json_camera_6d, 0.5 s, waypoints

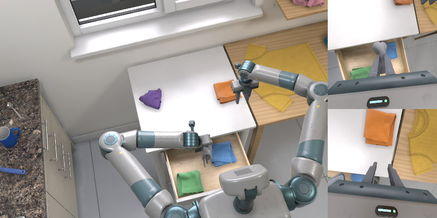R 411 -47 1924, 8 52 85, 97 -23 5, 42. L 202 182 1825, 35 18 92, 91 -31 -28, 15. Base. Camera 2536, -8 -52 -85
{"right": {"position": [0.411, -0.047, 1.924], "rotation": [-0.220, -0.822, 0.526, 0.972, -0.231, 0.046], "gripper": 0.042}, "left": {"position": [0.202, 0.182, 1.825], "rotation": [-0.234, -0.934, 0.269, 0.909, -0.308, -0.281], "gripper": 0.015}, "base": [0.000, 0.000, 0.000]}

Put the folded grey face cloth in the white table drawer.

{"right": {"position": [0.412, -0.047, 1.924], "rotation": [-0.220, -0.822, 0.526, 0.972, -0.231, 0.046], "gripper": 0.042}, "left": {"position": [0.190, 0.215, 1.885], "rotation": [-0.230, -0.934, 0.273, 0.890, -0.316, -0.330], "gripper": 0.011}, "base": [0.000, 0.000, 0.000]}
